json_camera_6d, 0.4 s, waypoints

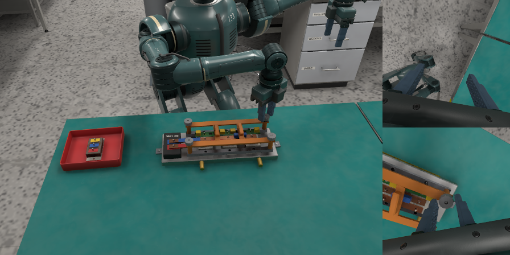R 238 -41 1055, 5 74 67, 78 -45 44, 32. L 508 -322 1184, 2 75 66, 11 65 -75, 80. Base. Camera 780, -4 -74 -67
{"right": {"position": [0.238, -0.041, 1.055], "rotation": [-0.628, -0.502, 0.595, 0.777, -0.449, 0.441], "gripper": 0.032}, "left": {"position": [0.508, -0.322, 1.184], "rotation": [0.994, -0.086, 0.073, 0.112, 0.654, -0.748], "gripper": 0.080}, "base": [0.000, 0.000, 0.000]}

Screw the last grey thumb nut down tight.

{"right": {"position": [0.238, -0.041, 1.056], "rotation": [-0.944, -0.183, 0.274, 0.326, -0.645, 0.692], "gripper": 0.032}, "left": {"position": [0.508, -0.323, 1.184], "rotation": [0.994, -0.086, 0.073, 0.112, 0.654, -0.749], "gripper": 0.080}, "base": [0.000, 0.000, 0.000]}
